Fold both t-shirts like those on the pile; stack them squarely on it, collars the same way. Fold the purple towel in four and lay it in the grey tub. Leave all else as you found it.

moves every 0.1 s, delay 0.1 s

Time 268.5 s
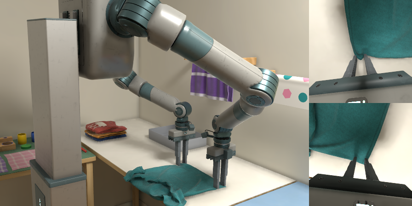C512 R569655585499600500579501562031e581540515 L534655646500600500416500445028e464553679

R498502499
R497502498500500500494 L499502500500499500495
hold
R497502498500500500495 L500501501501500500495
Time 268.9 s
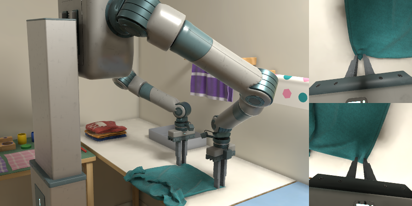C512 R569655585500600500579500562021e581540516 L534655646500600500416500445021e464554679

R497502497
R497502497500500500494 L500502501501500500494
R497502497
R497502497500500501496 L499501500500500500497
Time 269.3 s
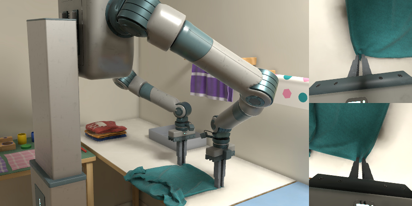C512 R569655584500600500579500562011e581540515 L534655646500600500416500445011e464554679

hold
R497502497500500500495 L499502501500500499495
R496502497
hold
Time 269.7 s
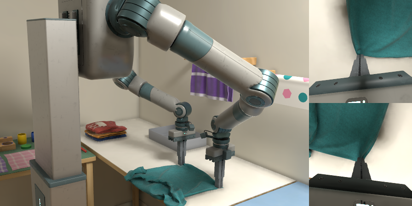C512 R568655584500600501579500561003e581540514 L534655646500600499416500445003e464554679

hold
hold
L499501500
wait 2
R498493498499500501500 L498492500501500500500
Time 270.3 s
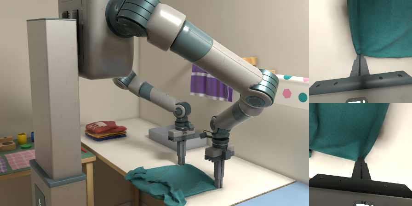C512 R568655584500600501579499561003e581540514 L534655646500600499416500445003e463554679

R497481498499501501500 L497480500
R497465499 L496464500501500501500
R496452500499502500500 L494452499
R496445499499502501500 L493445498
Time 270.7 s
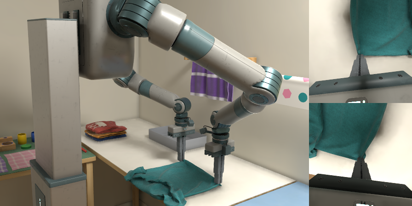C512 R567648583500600500579500561003e583538513 L534648646500600500416500445003e463552682

R495443498500502503500e515469491 L491443496498500501500
R495444497500502504500 L490443496496500501500
R494444497500502505500 L489444496495500502500
R493444497500502505500 L488444496495500502500
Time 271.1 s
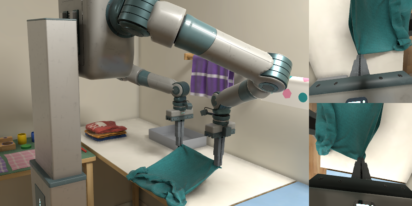C512 R566629583497600500581502559002e588527509 L531628645500600498416499445003e460544689

R492444496500502505500 L486444495495500502500e496475517
R491444495500502505500 L486444494496500501500e496474517
R490445495501502505500 L485444493495500501500
R489445494501502505500 L485445492495500502500
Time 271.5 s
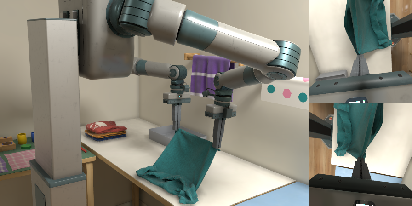C512 R564609582492600501582506557002e592517504 L527609643499600493416495445003e458536695

R488445493500501506500 L484445492495500502500
R487445493500501506500e506471491 L483446491495500503500
R486446492499500507500 L482446491494500503500
R484446491500500506500 L481446489494500503500
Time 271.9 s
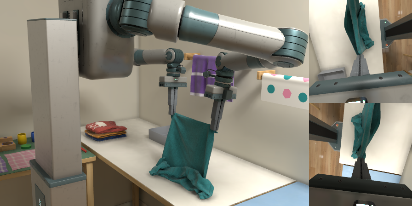C512 R560590580485599502583511555002e594508499 L521590640497599487417490446003e456528700

R481447489500500507500 L479447489494500503500
R480447488500500507500 L479447488494500503500
R480447487500500507500 L479447488494500503500
R482446488500500506500 L480446488494500503500
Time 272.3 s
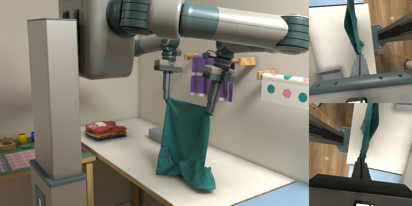C512 R554572576478597503582517555002e595499494 L515571637494598480417484446003e454520704

R482446489500500506500e501474490 L481446488494501502500
R483446489501500506500e500471489 L483445489493500501500
R483445489501500506500 L484445490493500501500
R484445490502500506500 L484445490494500501500
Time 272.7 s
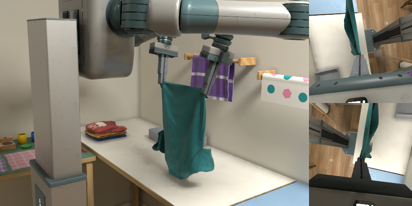C512 R548553572472596504580522555002e595490490 L509553633493596473417479448003e454511706

R484446490502500506500 L484446489494500501500
R487454491502500506500 L487454491495500500500
R490465493 L490465493496500500500
R494479496 L494479496
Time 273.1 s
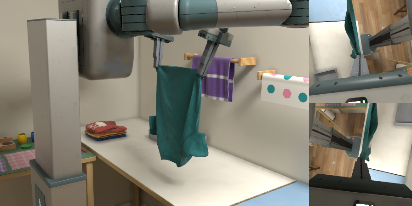C512 R543535569466594507579525556002e594481485 L504535630493594467417476449003e453502709

hold
R499497500500500501500 L499497499499500501500
hold
L499500499
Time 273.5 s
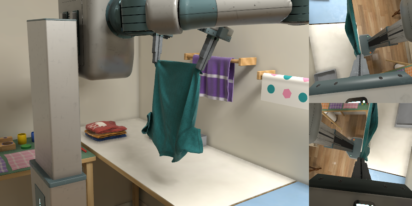C512 R542532569464593507579526556002e594479485 L503531629492594465417475450003e453500709

hold
hold
hold
L499499500
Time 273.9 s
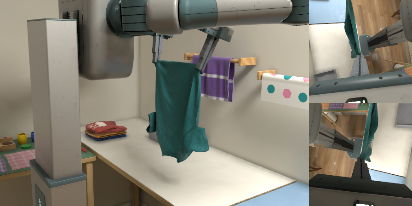C512 R542532569464593507579526556002e594479484 L503531629492593465418474450003e453500709

hold
hold
hold
hold
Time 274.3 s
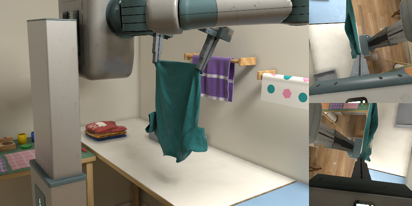C512 R542532569464593507579526556002e594479484 L503531629492593465418474450003e453500709

hold
hold
hold
hold
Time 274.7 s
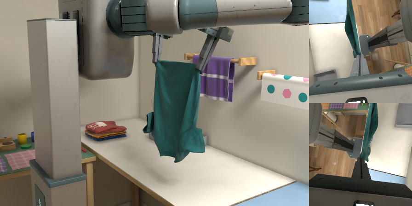C512 R542532569464593507579526556002e594479484 L503531629492593465418474450003e453500709

hold
hold
hold
hold
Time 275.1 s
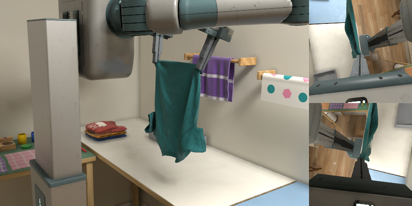C512 R542532569464593507579526556002e594479484 L503531629492593465418474450003e453500709

hold
hold
hold
hold
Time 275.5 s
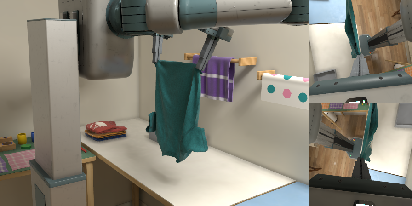C512 R542532569464593507579526556002e594479484 L503531629492593465418474450003e453500709

hold
hold
hold
hold
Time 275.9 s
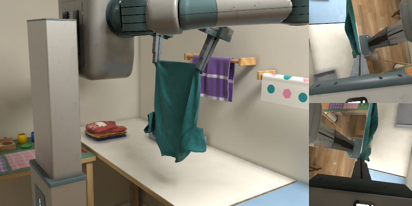C512 R542532569464593507579526556002e594479484 L503531629492593465418474450003e453500709

hold
hold
hold
hold
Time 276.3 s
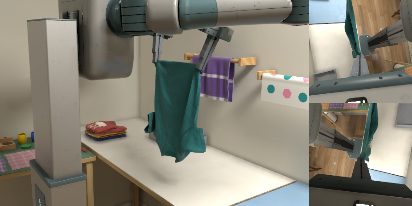C512 R542532569464593507579526556002e594479484 L503531629492593465418474450003e453500709

hold
hold
hold
hold
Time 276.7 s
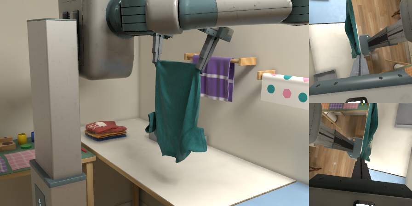C512 R542532569464593507579526556002e594479484 L503531629492593465418474450003e453500709

hold
hold
hold
hold
hold
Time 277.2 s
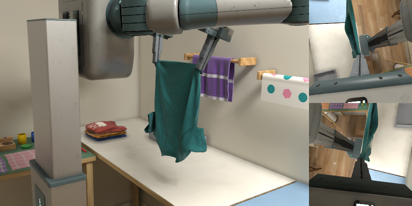C512 R542532569464593507579526556002e594479484 L503531629492593465418474450003e453500709

hold
hold
B496500500
B485500500
B469500500
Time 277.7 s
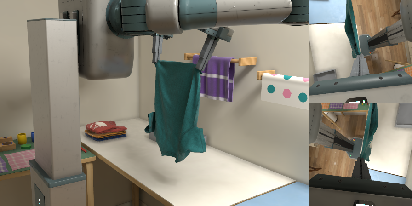C512 R542532568464593507578527556002e594479484 L503532629492593465418474450003e453500709

B458500500
B457500500
B466500500
B482500500
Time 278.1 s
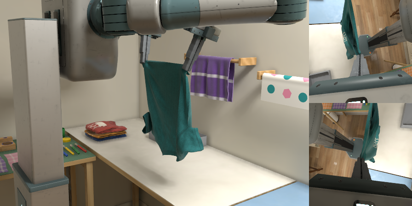C512 R526531558465593507579526556002e581479476 L487531619493594466417475449003e441500701

hold
R510504507
hold
hold
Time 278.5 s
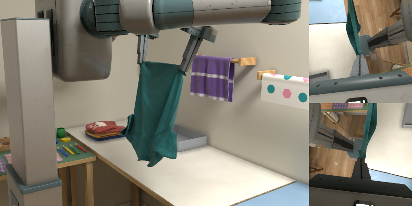C512 R527532559464593507578527556002e578479474 L488532620492593465418474450003e437500698

hold
hold
hold
hold
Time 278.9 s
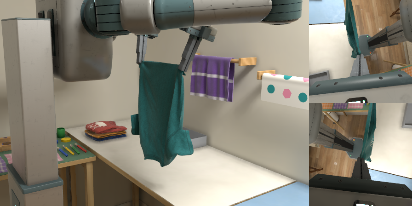C512 R525531557464593507579526556002e578479474 L486531618493594466417475450003e437500698

hold
hold
hold
hold
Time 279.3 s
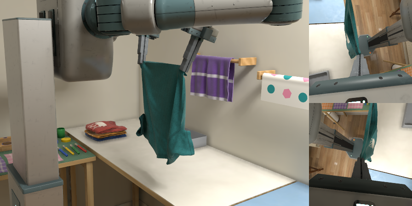C512 R527532558464593507578527556002e578479474 L487532619492593465418474450003e437500698

hold
R498499499 L498499499
R495501497499500501500 L495501497499500501500
R490502493499500502500 L490503494499500502500
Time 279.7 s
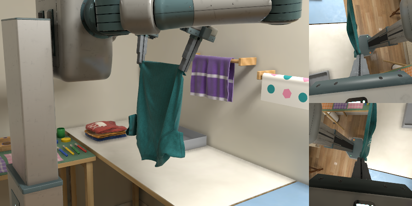C512 R526532558464593507579526556002e578479474 L486531618492593465417474450003e437500698

R482505487498500503500 L482505488498501503500
R475507483498499504500 L476507484497501504500
R472510481497499505500 L472510482496501504500
R472513481497499505500 L472514482496501505500
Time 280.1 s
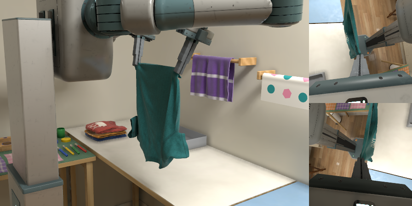C512 R520534554461592505577530556002e577481472 L481534615489592463418470451003e436501698

R474516482497499505500 L474517483496501505500
R476519484497499505500 L476520484496501506500
R478522486497499505500 L478522486496501505500
R480525487497500505500 L480524487496501505500
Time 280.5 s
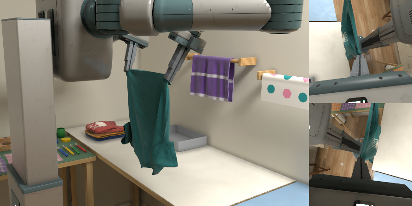C512 R511540548455590501575537555002e577485471 L472540609483590459420463453003e433506698

R483527489497500505500e499519497 L482526489497501504500
R485528490497500504500e499518498 L484528491497501504500
R489530492498499503500 L489530493498500503500
R492531495498499502500 L492531495498500502500
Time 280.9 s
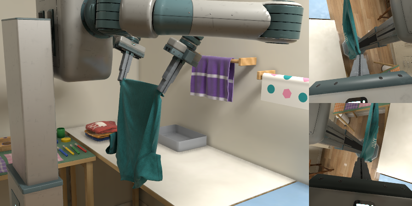C512 R505550544450587498572543554002e577492470 L466549605478587456421457456003e429514697

R495532497 L495533497
R497532498 L497532498
R498527498 L498527499500500500500
R498521498 L498520499
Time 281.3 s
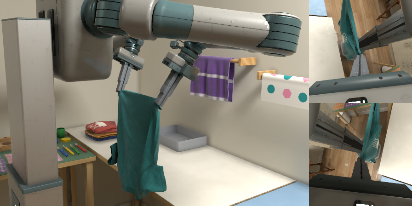C512 R504561543449586496571545554002e576499470 L465561604476586454422455457003e425521696

R499512499 L498511499
L499505499
hold
hold
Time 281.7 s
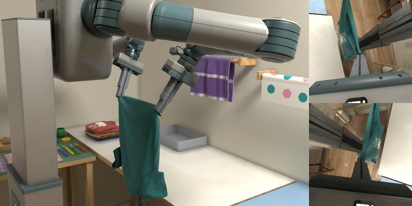C512 R504565543449586496571545554002e576503470 L465565604476586455422455456003e423524695

hold
hold
hold
hold
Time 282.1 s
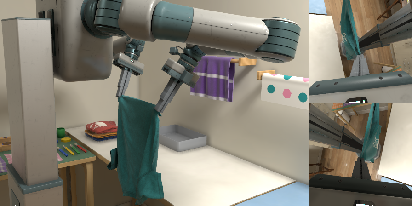C512 R504565543449586496571545554002e576503470 L465565604476586455422455456003e423524695

hold
hold
hold
hold
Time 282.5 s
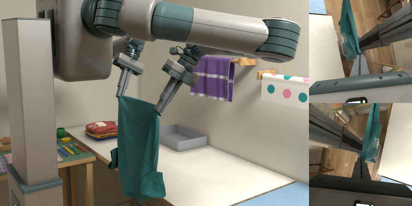C512 R504565543449586496571545554002e576503470 L465565604476586455422455456003e423524695

hold
hold
hold
hold
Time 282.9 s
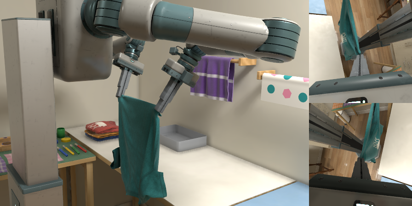C512 R504565543449586496571545554002e576503470 L465565604476586455422455456003e423524695

hold
R505499503 L504499503501500500500
R512499508500500499500 L511500508502500500500
R521500514499500498500 L521500514503500500500
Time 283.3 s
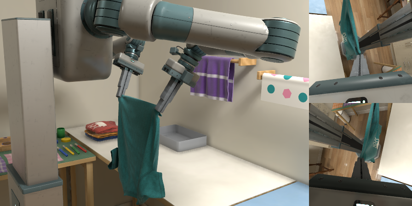C512 R505565544449586496571545554002e576503470 L465565605476586455422456456003e424524695

R527501518498500497500 L528502518504500500500
R531503521498500496500e505493519 L532503521505500500500
R532504521498500496500 L532505521505500500500
R531508521499500495500 L531508521505500500500
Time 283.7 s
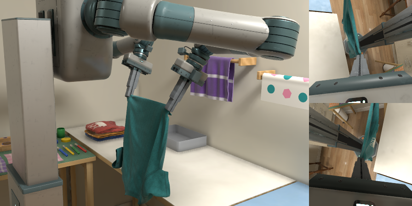C512 R515566550452588494573543553002e577501474 L475566611476588459422457454003e429523694

R530512519 L530512520504500499500
R528517518499500496500 L528517519504501499500
R527521518499499496500 L527520518504501499500
R525524517 L525523517
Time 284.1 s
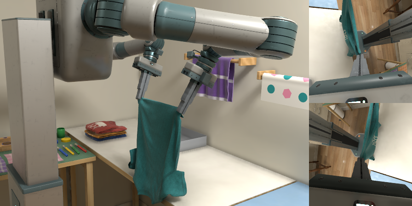C512 R525571557455589493574541553002e578501480 L486571618475590463422459453003e434523693

R525525517500500496500 L525525516503500499500
R524525516500500497500 L524526516503500499500
R524526516500500496500 L524526515504500499500
R524526515499500496500e500507519 L524526516504500499500
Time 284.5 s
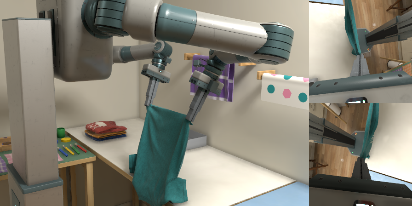C512 R534580563459591492575539553002e578505485 L495580624475591466421461452003e438526691

R525526516500500495500 L524525516505500498500
R525525516500500495500 L525525517505500497500
R524526516501500495500 L524526516505500497500
R523526516501500494500 L524527516505500497500
